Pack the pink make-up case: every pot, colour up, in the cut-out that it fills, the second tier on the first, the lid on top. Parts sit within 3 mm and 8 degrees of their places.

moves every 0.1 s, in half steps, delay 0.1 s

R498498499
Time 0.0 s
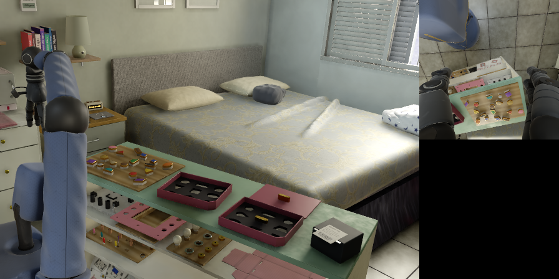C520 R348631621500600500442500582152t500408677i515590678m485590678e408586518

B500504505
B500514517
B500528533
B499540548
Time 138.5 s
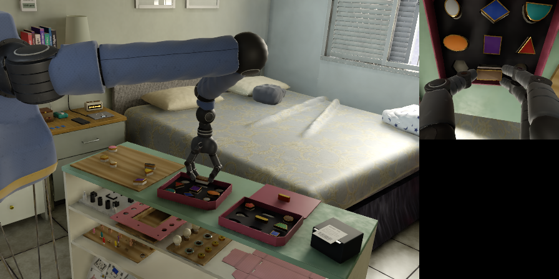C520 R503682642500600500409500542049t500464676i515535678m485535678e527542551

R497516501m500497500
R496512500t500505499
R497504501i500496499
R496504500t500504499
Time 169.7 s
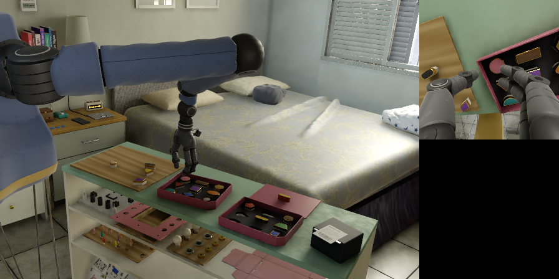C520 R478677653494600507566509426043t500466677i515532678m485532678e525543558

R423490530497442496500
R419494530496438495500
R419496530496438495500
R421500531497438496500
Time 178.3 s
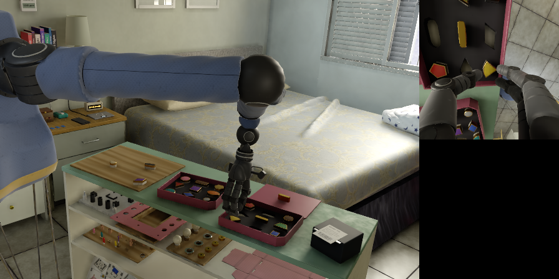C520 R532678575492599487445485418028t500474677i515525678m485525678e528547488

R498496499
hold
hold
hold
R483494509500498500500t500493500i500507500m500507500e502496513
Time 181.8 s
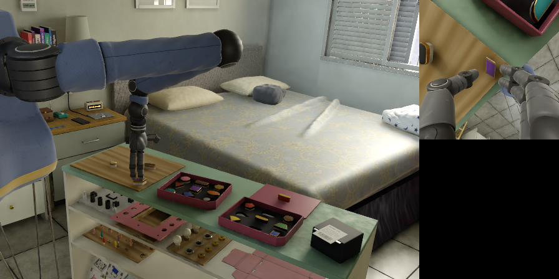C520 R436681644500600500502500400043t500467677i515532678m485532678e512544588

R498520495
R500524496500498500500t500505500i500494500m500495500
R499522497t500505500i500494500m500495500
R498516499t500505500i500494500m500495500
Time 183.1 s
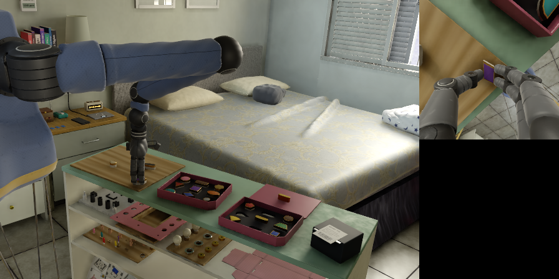C520 R436687643500600500504500400019t500478676i515519678m485521678e513549588

R496494500t500510497m500492498
R497482501
R501468498
R511454488500502500500e509466475
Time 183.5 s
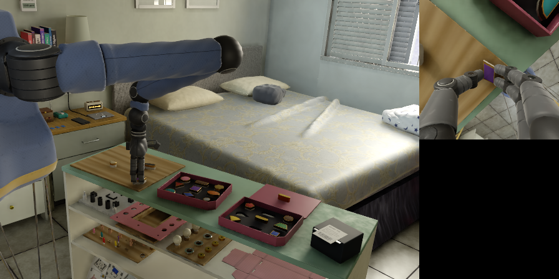C520 R436686643500600500504500400019t500478676i515519678m485521678e513548588

R526446478498504499500
R545450465496508500500
R562462455496512500500
R581480442494514499500
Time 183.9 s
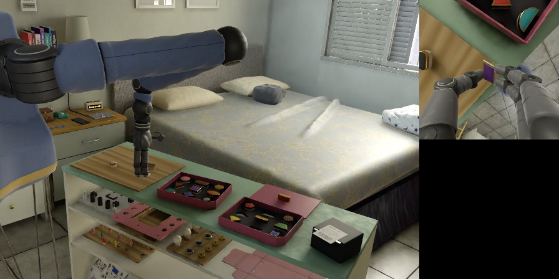C520 R442676639500600499501499400019t500478676i515519678m485521678e516540579

R593490433493516501500e538492395
R596496428493518501500e539496386
R598496427493518501500e532500385
R598498427491518500500e526504393
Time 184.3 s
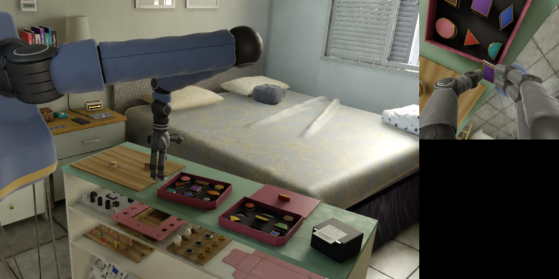C520 R462674625499600495489495401019t500478676i515519678m485521678e525538556

R600498428491518500500e522506388
R600496428493518501500e515504391
R598498427493518501500e511508394
R597496429493518501500e507508403
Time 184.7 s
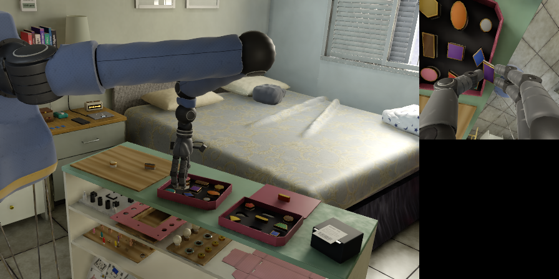C520 R485674609496599490475489404019t500478676i515519678m485521678e530539532

R600498428491518500500e504510408
R599496430493518501500e500510415
R597498429493518501500e497510423
R600496428493518501500e495510431
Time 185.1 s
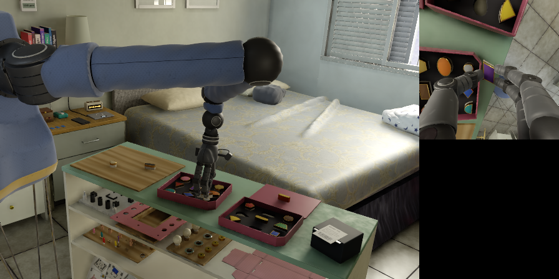C520 R507674593493599485463484409019t500478676i515519678m485521678e531541511

R600498428493518501500e494512437
R598502427492518502500e494514449
R597504429492516502500e496514463
R587508439493514501500e497510473
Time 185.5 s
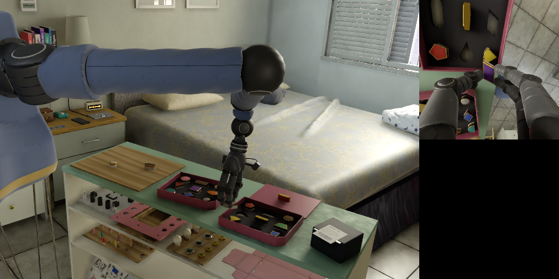C520 R532674575487597482450478416019t500478676i515519678m485521678e529544494

R571512451496512500500e498510483
R550512464496508500500
R535510474497506498500
R517506486
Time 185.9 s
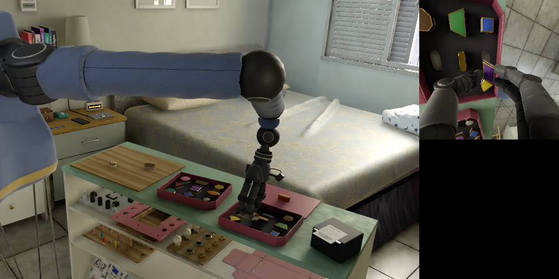C520 R545677566484597480444474421019t500478676i515519678m485521678e529545491

R503502495
hold
R497498501
R497498501
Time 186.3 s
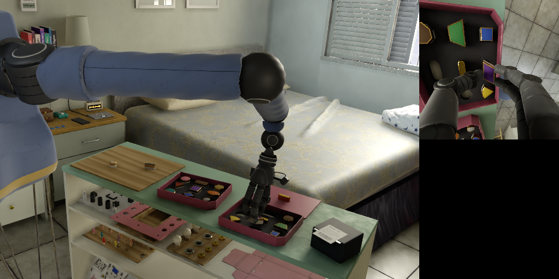C520 R548679564485597479443474422019t500478676i515519678m485521678e529546490

hold
hold
hold
R497504501t500508497i500493498m500493497
R497512501t500507498i500494499m500494498
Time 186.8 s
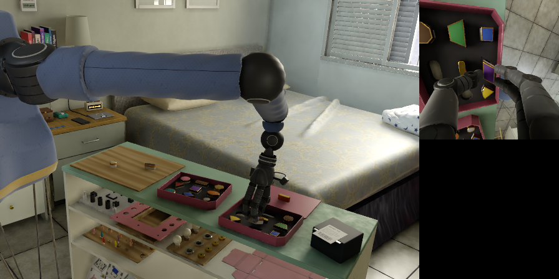C520 R548679564485597479443474422019t500478676i515519678m485521678e529546491

R497516501t500506498i500495499m500495498
R497516501i500495499m500496499
R497512498t500505499
R497508498i500496499
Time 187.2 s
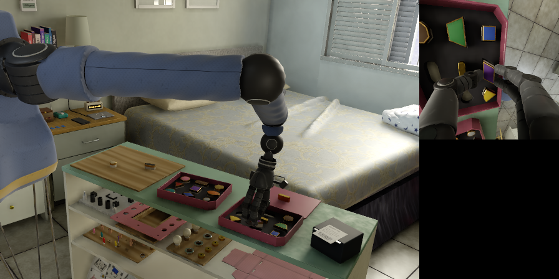C520 R548683565485597479443474422020t500478677i515519679m485521678e529547492

R497504498m500496499
R497502501t500505498
Rm500497499
hold
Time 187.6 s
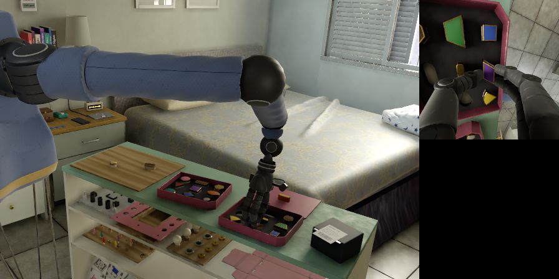C520 R548685564485597479443474422020t500477677i515519679m485521678e529548493

hold
Rt500502499i500498499m500498499
R498494499t500500501i500499500m500499500
Rt500499500i500502500m500502500
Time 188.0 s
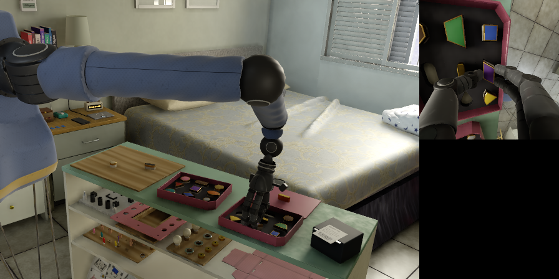C520 R548685564485597479443474422021t500477677i515520679m485521678e529548493

R496494500t500498500i500503500m500503500
R496494500t500497499i500504500m500504500
R498492499
R498482499i500504500m500501500
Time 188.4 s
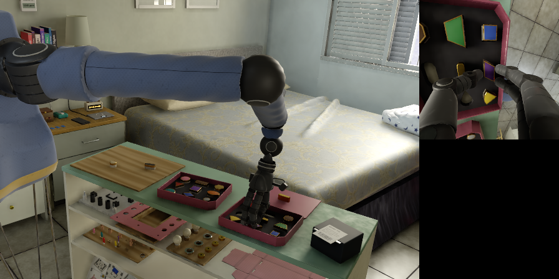C520 R548684564485597479443474422026t500475677i515522679m485524678e529548492

R497472498i500502499
R496468500
R497472498t500501500e500490504
R498482499
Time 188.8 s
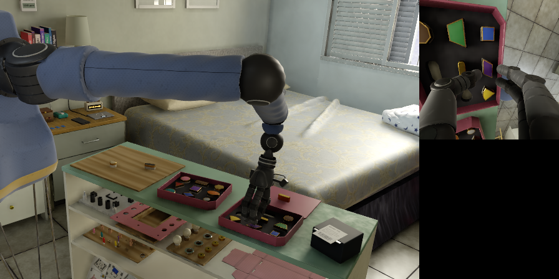C520 R548679564485597480443475422029t500473677i515525678m485525678e529546490

R497492501
hold
hold
R483494509t500495500i500504500m500504500
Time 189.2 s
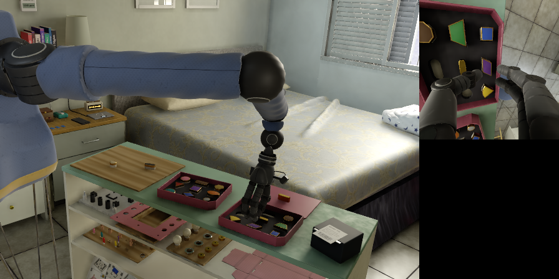C520 R548678564485597479443474422028t500474676i515525678m485525678e529545491

R468490524t500492500i500507500m500507500
R452488537503502499500
R436488549504502497500
R421490563504502497500e505494535
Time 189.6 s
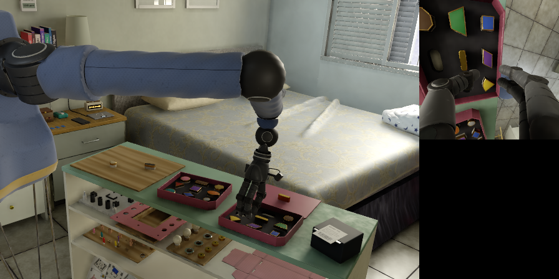C520 R541677570485597481442476422042t500467677i515531678m485531678e529545493

R407490576504502497500e507490552
R403492579504502497500e507492561
R400496579e507496568
R401498578505502498500e505498569
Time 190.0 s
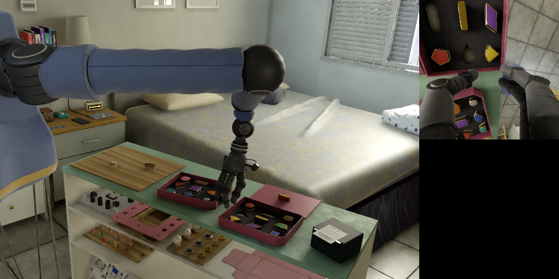C520 R524676584488598483441479422043t500466677i515532678m485532678e530543503

R403496579505502498500e504498571
R401496578505502498500e501500581
R401496578505502498500e498500586
R403496579505502498500e495502587
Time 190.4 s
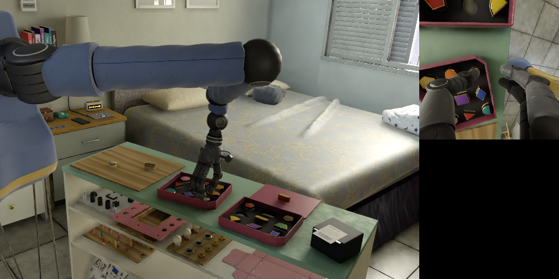C520 R503676602489598485439482423043t500466677i515532678m485532678e531541520

R403498579505502498500e491504589
R403498579505502498500e487504596
R401496578504502497500
R402496580505502496500
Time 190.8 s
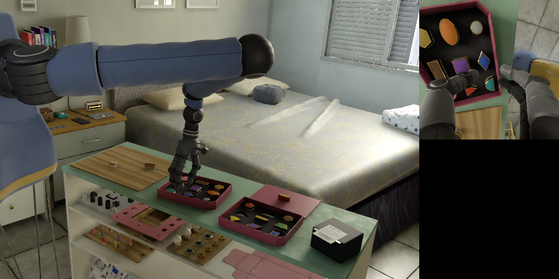C520 R482676619491599488438485423043t500466677i515532678m485532678e529541541

R403500579506502497500
R403496579e471504596
R404496577505502498500e460504604
R403496579505502496500e457508604
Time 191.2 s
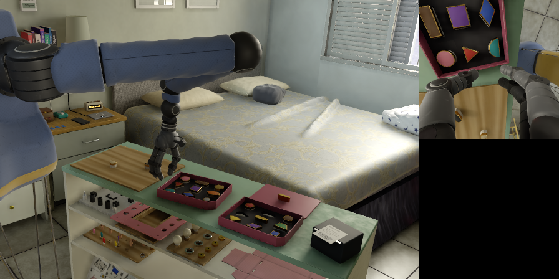C520 R461676636493599491437489423043t500466677i515532678m485532678e523542565

R401496578504502497500e455512601
R400496579505502498500e449512600
R401498578506502497500e442510598
R403498579e435508599
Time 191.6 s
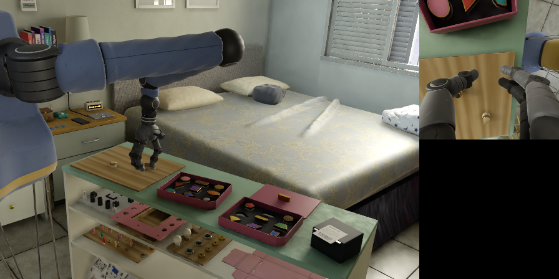C520 R440676654496600494435493424043t500466677i515532678m485532678e512543589

R402498580504500497500
R403502579505502496500
R405506575506502497500
R414510567e432516572
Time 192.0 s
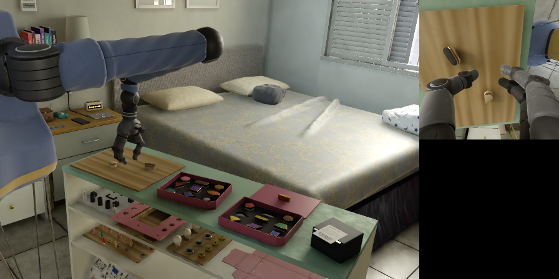C520 R419676671498600497434496425043t500466677i515532678m485532678e496545611

R428514554504500497500
R448512540504502497500
R464512528
R482508515503500499500
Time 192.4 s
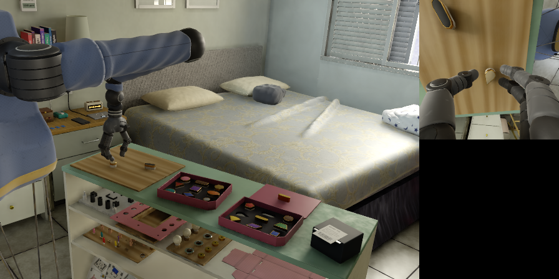C520 R403679684500600499433499425043t500466677i515532678m485532678e481549626

R494504503
R497502498
hold
hold
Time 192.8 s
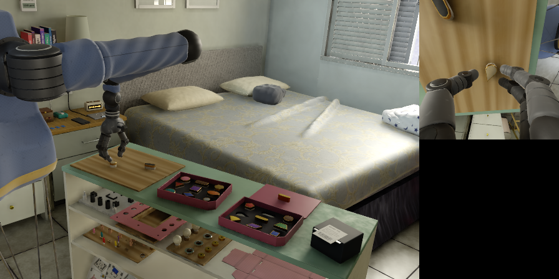C520 R402681685500600500434500425043t500466677i515532678m485532678e480550626

hold
R497508496t500505500i500495500m500495500
R494520494
R496524495t500505500i500495500m500495500
R497522498t500505500i500495500m500495500
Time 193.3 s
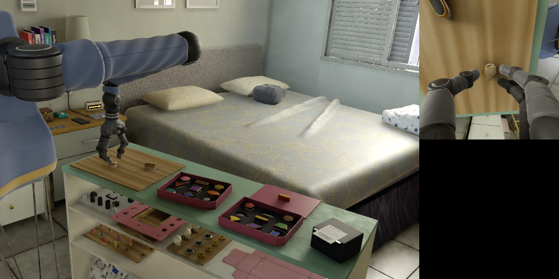C520 R401683685500600500434500425037t500470676i515529678m485529678e480552627

R498516499t500505500i500495500m500495500
R497510498t500505500i500495500m500495500
Rt500505500i500495500m500495500
R498500499t500505500i500495500m500495500
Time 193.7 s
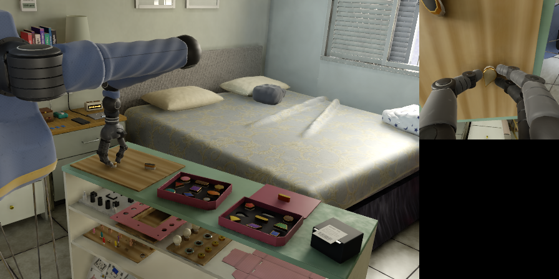C520 R401687684500600500434500425025t500476676i515523678m485523678e479555627

Rt500499500i500495500m500494500
Rt500502499i500498499m500498499
Rt500506498i500497498m500496498
Rt500511496i500495497m500495497
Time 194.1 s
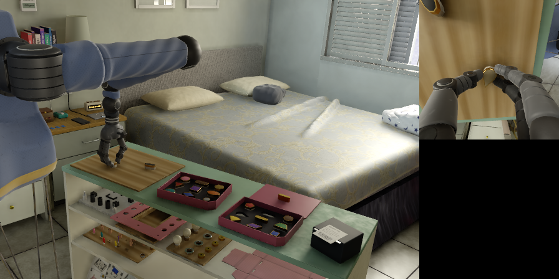C520 R401687684500600500434500425021t500476677i515520678m485520678e480555627

Rt500511496i500494498m500493497
hold
R496494500t500509497
R496482500i500493498
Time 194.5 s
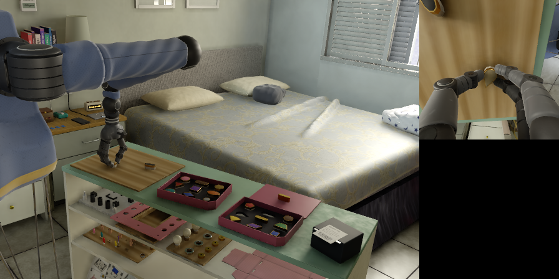C520 R401688684500600500434500425019t500479676i515520678m485520678e480555627

R499468497
R513454489500508500500
R529446477500518500500e536466468
R548450463500528500500e549468454
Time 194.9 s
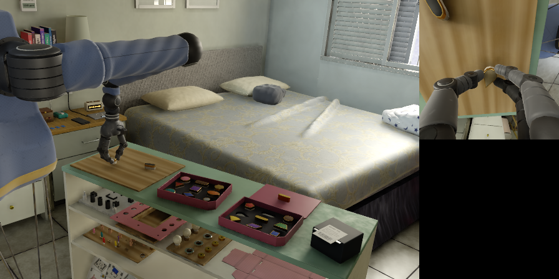C520 R403680683500600500431500428019t500479676i515520678m485520678e484549623

R564464451498538499500
R580480439498548499500
R595490429498556499500
R600496423500560500500e580508398
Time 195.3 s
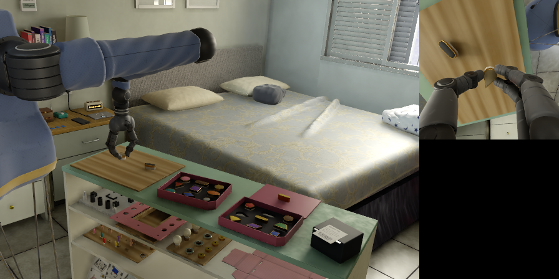C520 R416674674500600500414500448019t500479676i515520678m485520678e495547612

R600498423500560500500e576504394
R600498423498560499500
R599496425498560499500
R600500423498560499500e559512382
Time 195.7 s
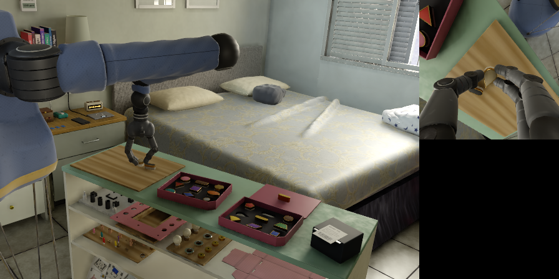C520 R442674655500600500400500497019t500479676i515520678m485520678e516549582

R601498426498558499500e555504377
R602496424498560499500e546506377
R600496423498560499500e540506376
R600498423498558499500e534506374
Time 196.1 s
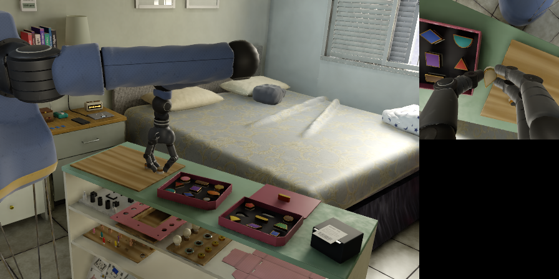C520 R462674641499600500407499536019t500479676i515520678m485520678e524549562

R602496424499560497500e529508372
R600498423499560497500e520512374
R599498425498560499500e514506382
R599498425498560499500e509506381
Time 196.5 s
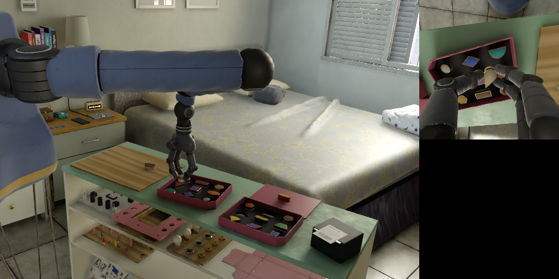C520 R485674624500600500432500573019t500479676i515520678m485520678e530550534

R601496426499558497500e503506389
R599498425499558497500e498512389
R602496424498560499500e493512398
R600502423498560499500e491514401
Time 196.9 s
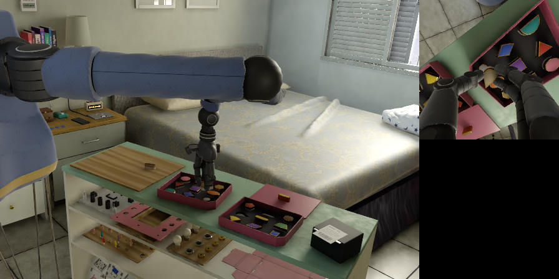C520 R510674606500600500476500597019t500479676i515520678m485520678e531553504

R598506427499558497500e489510413
R587512434499552497500e489512430
R571512448499542497500e492508449
R551514462499532497500e493506471
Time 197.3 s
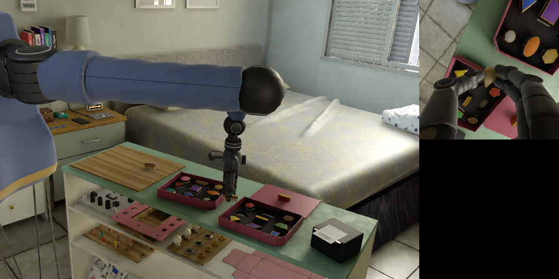C520 R529676592499600500513500599019t500479676i515520678m485520678e529554490

R535514471498522499500
R518510485500512500500
R505504496
hold
